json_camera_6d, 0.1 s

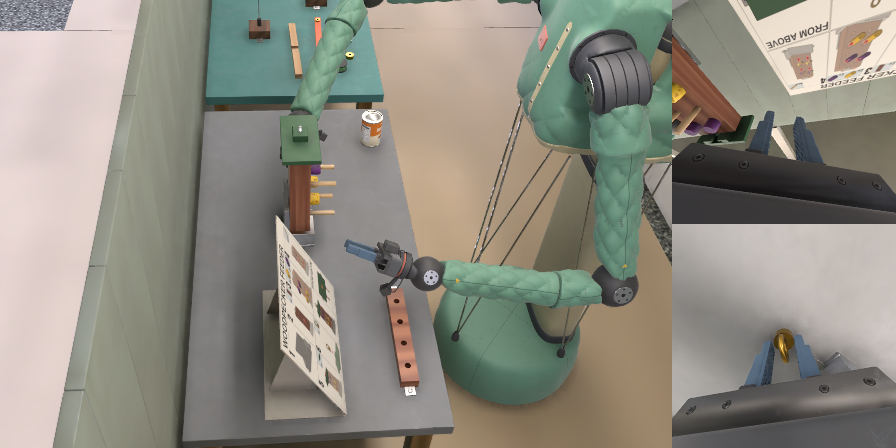R -110 -129 2198, -4 69 72, 81 44 -38, 29. L 36 56 1805, -92 -33 -19, 9 28 -96, 27. Camera 1527, 4 -69 -72
{"right": {"position": [-0.110, -0.129, 2.198], "rotation": [0.582, -0.570, 0.580, 0.812, 0.442, -0.380], "gripper": 0.029}, "left": {"position": [0.036, 0.056, 1.805], "rotation": [-0.372, 0.901, 0.225, 0.095, 0.278, -0.956], "gripper": 0.027}}

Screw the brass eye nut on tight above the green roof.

{"right": {"position": [-0.109, -0.129, 2.198], "rotation": [0.576, -0.574, 0.582, 0.816, 0.438, -0.376], "gripper": 0.000}, "left": {"position": [0.036, 0.056, 1.805], "rotation": [-0.371, 0.901, 0.224, 0.094, 0.276, -0.956], "gripper": 0.027}}
